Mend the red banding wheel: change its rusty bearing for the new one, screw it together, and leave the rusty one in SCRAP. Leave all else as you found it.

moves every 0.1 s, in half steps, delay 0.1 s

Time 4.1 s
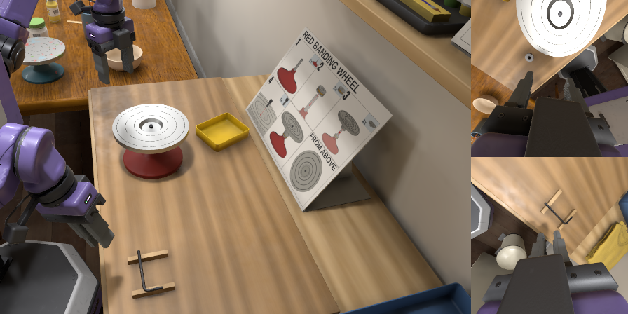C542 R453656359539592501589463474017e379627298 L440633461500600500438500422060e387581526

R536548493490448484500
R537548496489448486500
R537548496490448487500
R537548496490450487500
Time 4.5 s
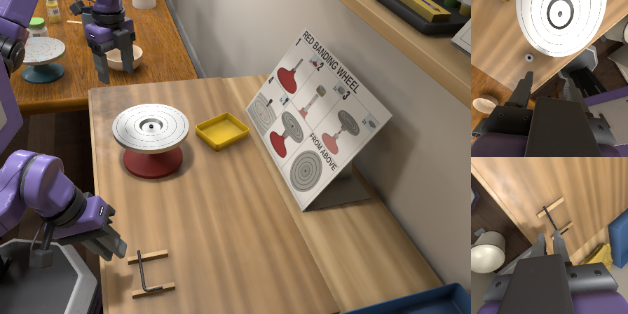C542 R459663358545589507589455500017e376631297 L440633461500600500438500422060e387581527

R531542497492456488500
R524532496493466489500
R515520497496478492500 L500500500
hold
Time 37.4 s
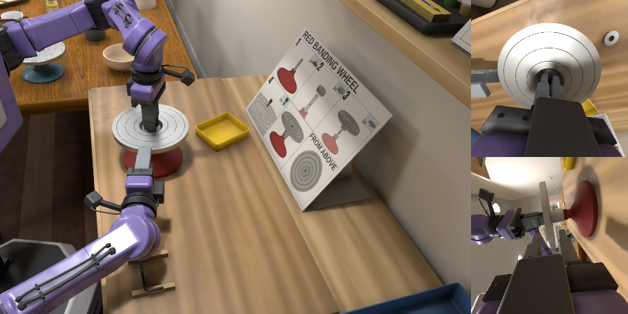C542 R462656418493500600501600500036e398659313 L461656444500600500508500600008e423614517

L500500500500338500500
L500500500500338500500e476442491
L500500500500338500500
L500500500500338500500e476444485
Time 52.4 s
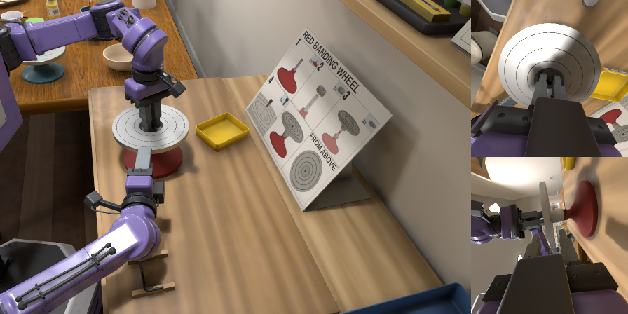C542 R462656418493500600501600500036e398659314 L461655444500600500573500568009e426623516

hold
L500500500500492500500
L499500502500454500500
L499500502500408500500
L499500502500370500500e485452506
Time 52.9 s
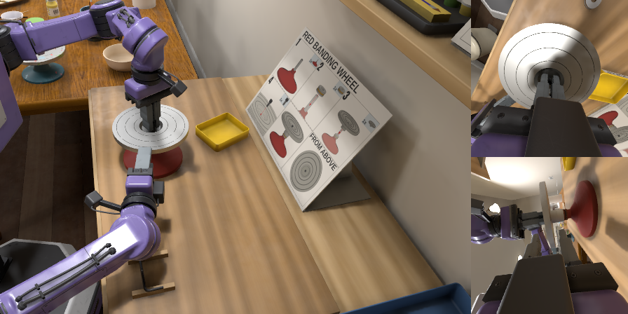C542 R462656418493500600501600500036e398659314 L461655444500600499570501571009e425622517

L499500502502350501500
L499500502502342501500e482444501
L499500502502338501500
L500500500500338500500e480444496
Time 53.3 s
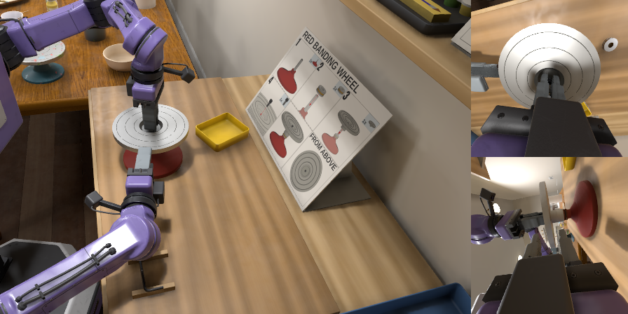C542 R462656418493500600501600500036e398659313 L461655444500600499498501600009e423615517

L500500500500338500500
L500500500500338500500e476444491
L498500499499338502500
L498500499499338502500e473442486
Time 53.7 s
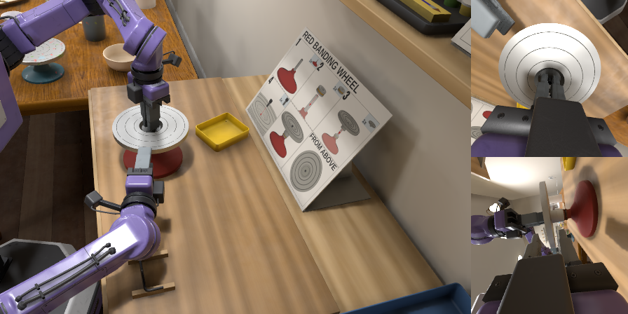C542 R462656418493500600501600500036e398659314 L461655444500600500424501565009e420606517

L500500500499338502500e473444483
L500498500502338501500
L500498500502338501500e470444476
L500498500502338501500
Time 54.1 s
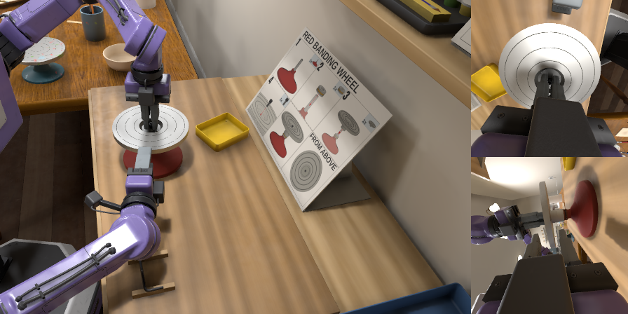C542 R462656418493500600501600500036e398659314 L461655444500600500401500488009e416597514

L500498500500338500500e469446472
L500498500500338500500
L500498500500338500500
L500498500500338500500e461446456
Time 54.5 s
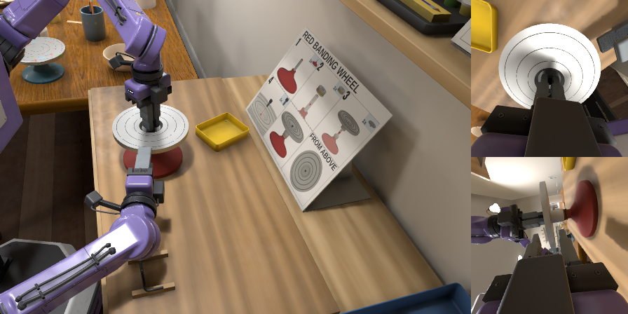C542 R462656418493500600501600500036e398659314 L461655444500600500443500418009e411589510

L500498500500338500500
L500498500500338500500e461452450
L500498500500338500500
L500498500500338500500e458458440
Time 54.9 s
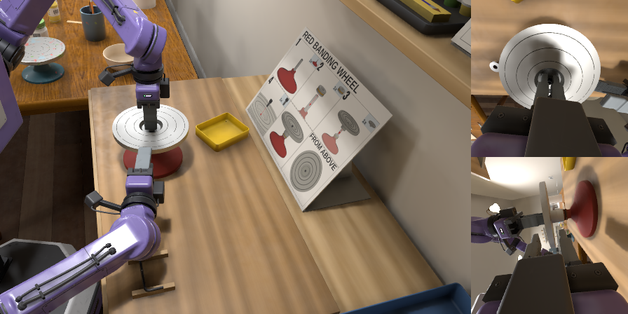C542 R462656418493500600501600500036e398659314 L461655444500600500523500403009e405581503

R499500502 L500498500500338500500
R498500512 L500498500500338500500
R499498527 L500498500500338500500e457470426
R495498550 L500498500501338498500
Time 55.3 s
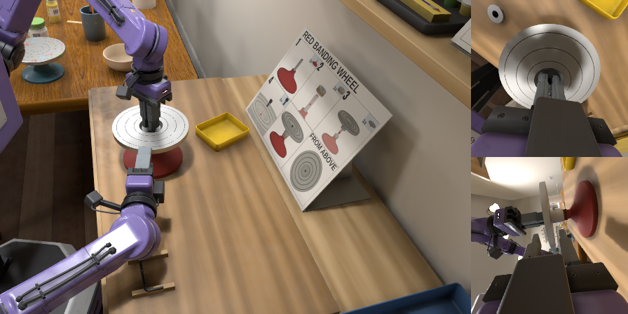C542 R462656418493500600501600500036e398659314 L461655444499600499588500452009e399575494

R496498569500500503500 L500498500501346498510e463480429
R494498580 L500498500501384498505
R494500580 L500496500500430500500
R496498572 L500484503
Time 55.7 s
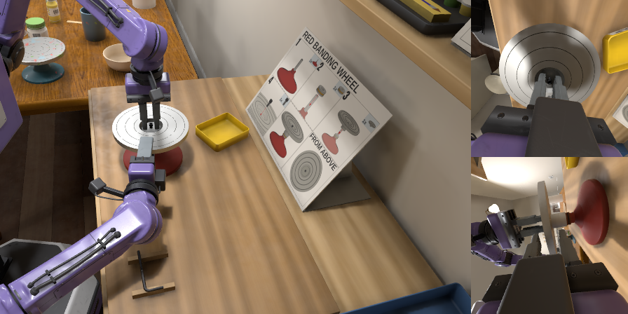C542 R462656428493500600500600500036e402660317 L461655444500600500597500524014e393571483

R496500559 L500472503
R497500542 L502458501
R497500529 L500454500
L500464500
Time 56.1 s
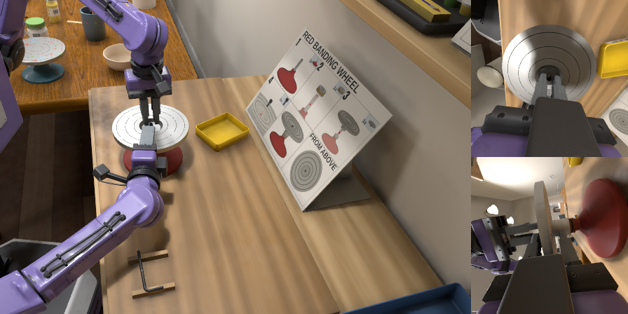C542 R461656437493500600499600500036e406660322 L461651444500600499595500532014e391570482

hold
L500492500
hold
hold
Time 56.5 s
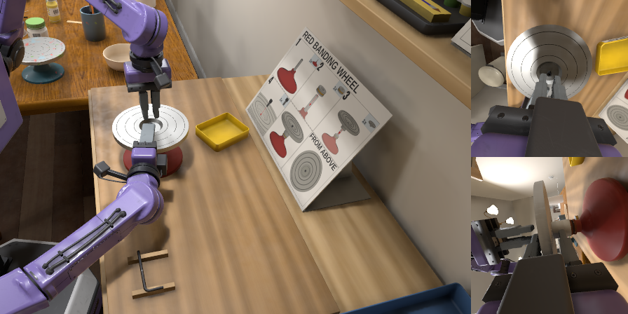C542 R461656438493500600499600500036e407660323 L461647444500600499595500532014e390570482

R499500502500500500464 L500474500
L500448500
L500422500
R500496500 L498416499500506500500
R500488500e499506502 L497436500500542500500e503500525
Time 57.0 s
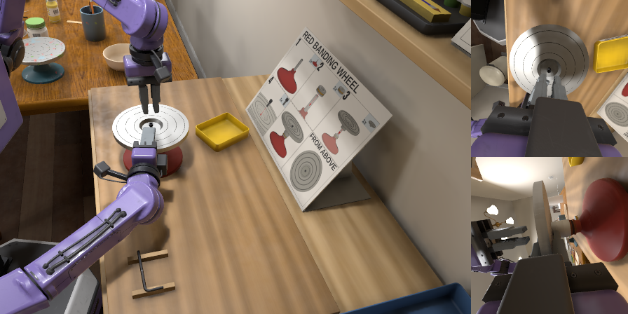C542 R461656438493500600499600500016e407660323 L462642444500600500595500531014e389569482

R500480500503500500500e500504503 L499462502500584500500e519506544
R500478500 L499486502500620500500e530512558
R500478500 L500494500500638500500e536518563
R498484499 L498498499500646500500
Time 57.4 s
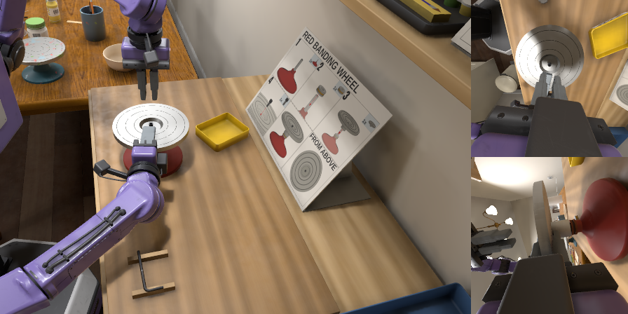C542 R461655438493501600499600499016e407660323 L462634444500600500600500501014e390570487

L498498499500648500500
R498490499 L500500500500648500500e542530560
R497488500 L499500502500648500500
R497478500 L499498502498648499500
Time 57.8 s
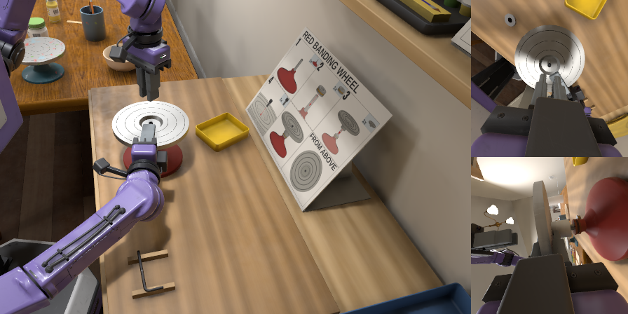C542 R461653438493500600500600500016e407660323 L462634444500600500573500432014e396573495

R497464500 L499498502498648499500e542540550
R497454500 L497498500498648499500
R498446499 L498500499500642500500e541544541
R501450496506500499500 L500500500501606498500
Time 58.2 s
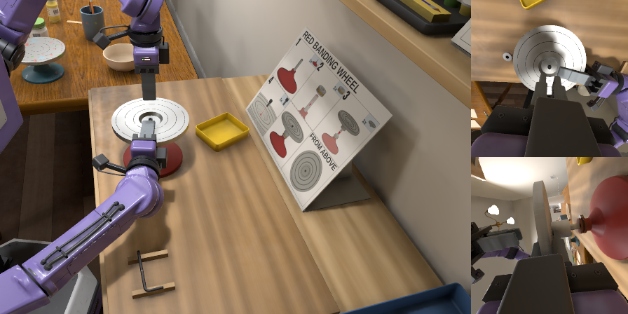C542 R461650438493500600500600500016e407658323 L461634444500600499505499400014e402578503

R503460487
R511470460
R520478431
R528484405504500501500 L497498500500502500500
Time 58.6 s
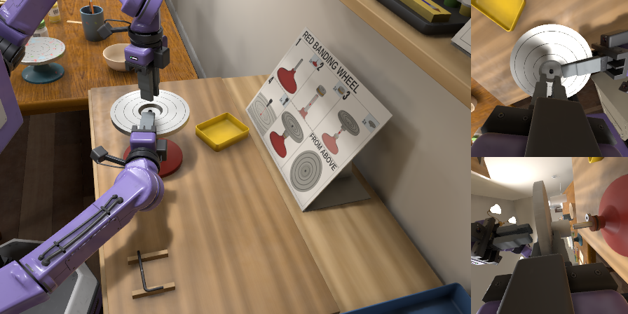C542 R462644437493499600500600501016e408655322 L462634444500600500461500408014e406582507

R534490388e471498466 L498498499500500500536
R538494379e471496466 L497500500
R539496375e473496470 L497502500
R541496373e476492473 L497506500
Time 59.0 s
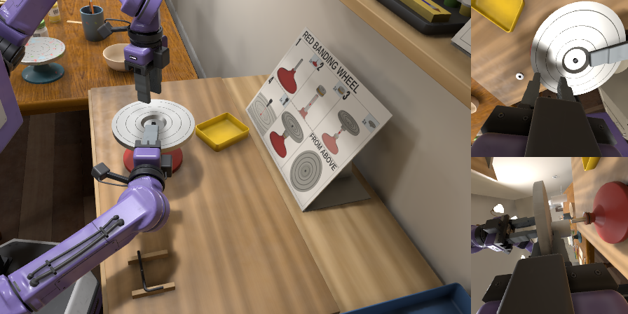C542 R466643422492499600499600501016e404654317 L462634444500600500460500408049e406582507

R538494377e481494479 L497510500
R533496393e484498485 L498518499
R527496416 L498528499
R516496449 L497546500
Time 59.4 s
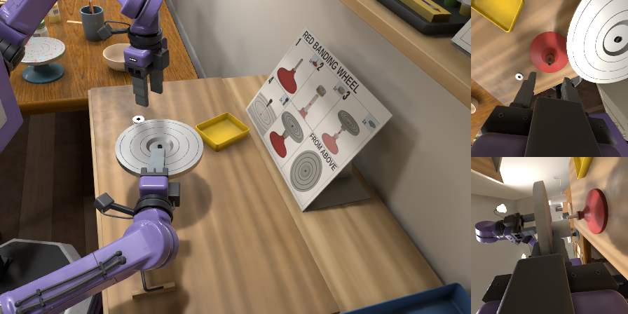C542 R472643403492499600499600501016e400653313 L462635444500600500460500408050e406583507

R509496473 L497564500
L499578502e520524514
R500494497 L499582502
L499574502
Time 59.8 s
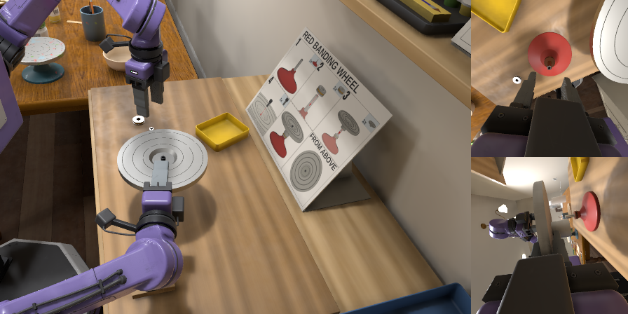C542 R474643396493499600499600501016e400652312 L462643444500600500460500408050e408585508

L497558500
L497538500
hold
hold
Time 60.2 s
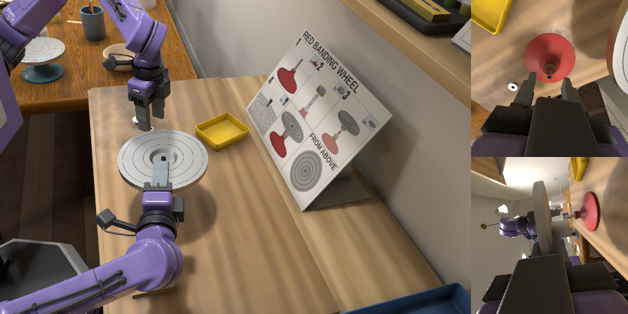C542 R474643396493499600499600501016e400652312 L462653444500600500460500408050e410588509

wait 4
L497498500
R497492500
L496498499
hold
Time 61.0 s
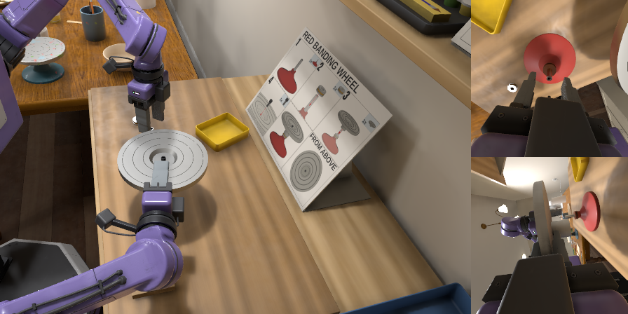C542 R474643396493499600499600501016e400652312 L462654444500600500460500408050e410588510

L497498500
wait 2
L497518500
L497540500
L496562502500502500500e519522505
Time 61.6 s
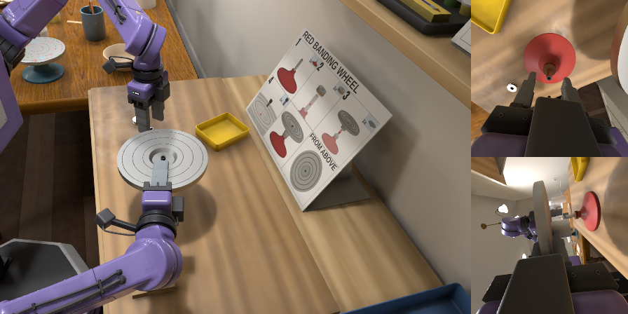C542 R474642396493499600499600501016e400652312 L462655444500600500460500408050e410588510

L496572502e522526505
L496564502e519526505
L497550500500500500500
L497530500
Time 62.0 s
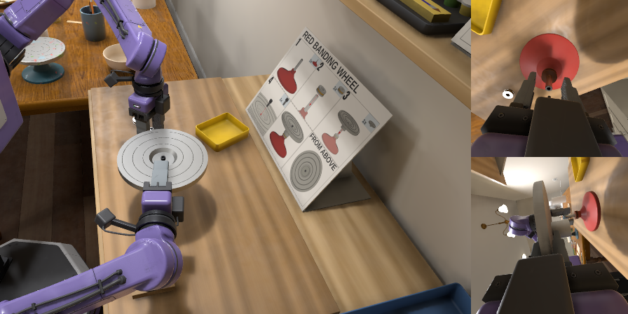C542 R474642396493499600499600501016e400652312 L461664444500600500460500409050e413591510

hold
hold
L499500502500500500460
L499500502500500500460
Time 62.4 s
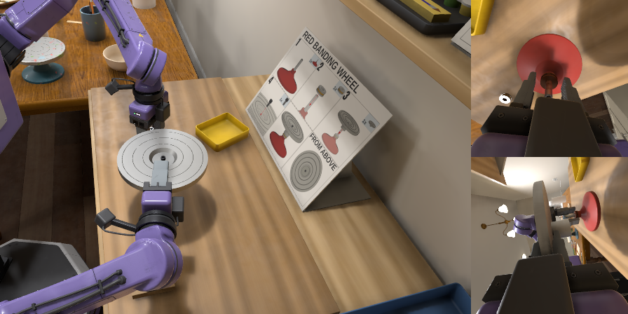C542 R474642396493499600499600501016e400652312 L461668444500600500460500409050e414592510

L497498500500500500470
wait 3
L499490502
L500478500
L500460500
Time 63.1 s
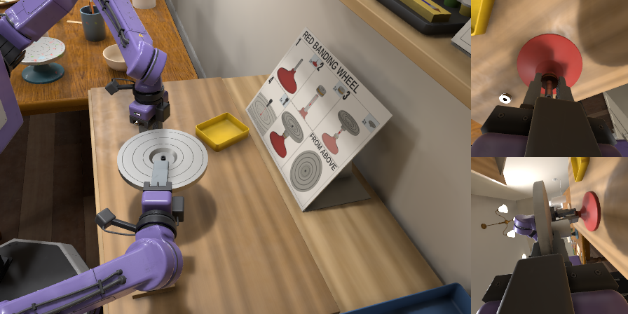C542 R474642396493499600499600501016e400652312 L461668444500600500460500409030e414592510

L497446500
L499436502
L502430504e484482500
L521436515500496500500e493490499
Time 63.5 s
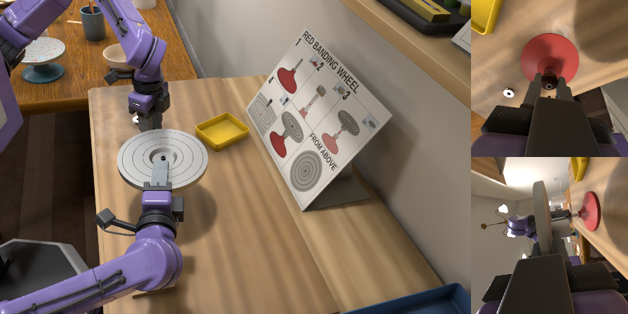C542 R474642396493499600499600501016e400652312 L461660444500600500460500409030e412590510

L546446529500490500500e501500498
L578468550500482500500e511510496
L598490564500478500500e523524493
L611514572500476500500
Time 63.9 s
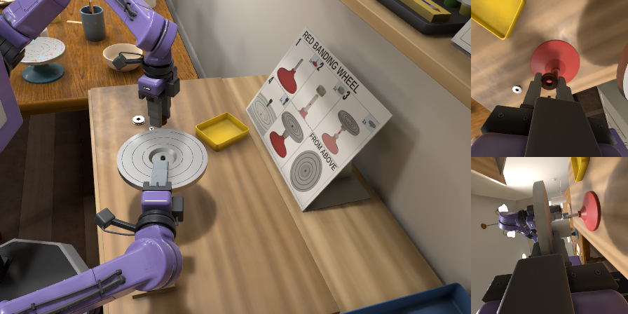C542 R474642396493499600499600501016e400652312 L468653448499600500464500407030e411589510

L615532575501476498500
L616548576501478498500
L613556576501478498500
L612562575500480497500
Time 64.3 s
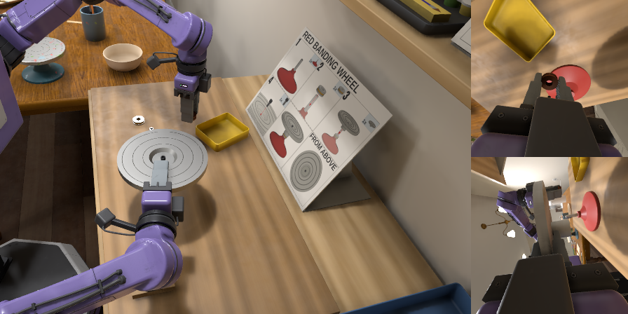C542 R474642396493499600499600501016e400652312 L483656457499600500475500403030e417595507

L607564571500480497500
L589572559500484497500e545576472
L566578543501488498500e536570478
L538580526
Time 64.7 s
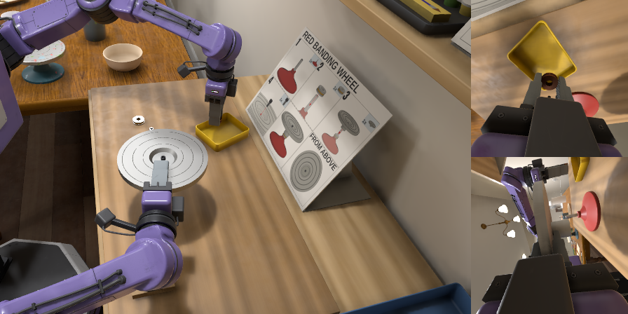C542 R474642396493499600499600501016e400652312 L501667469499600499485499401030e424605503

L518574512
L506558505
L500540500500498497512
hold
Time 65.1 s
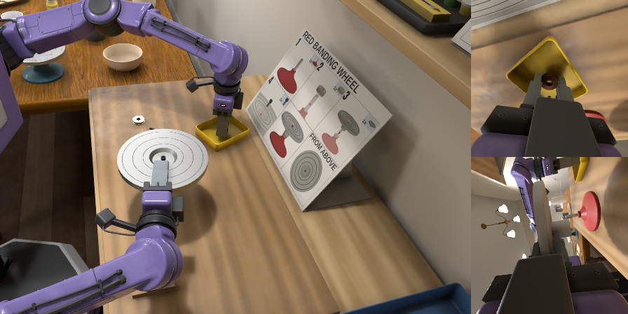C542 R474642396493499600499600501016e400652312 L505678471499600500488500401036e427612501

L499506502
L499484502
L496462502
L489436501
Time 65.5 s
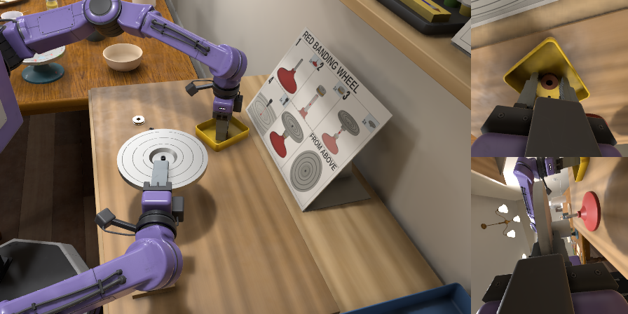C542 R474642396493499600499600501016e400652312 L505679471500600500488500401042e427613502

L473422504
L438432509e462444554
L402454516
L373480521
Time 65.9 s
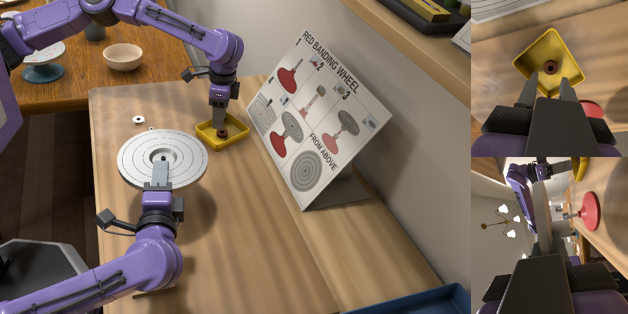C542 R474643396493499600499600501016e400652312 L501669472500600500488500401042e425607504

L353494523500498500500
L345500523e412456606
L340504523500496503508e408468601
L340504523e409482596
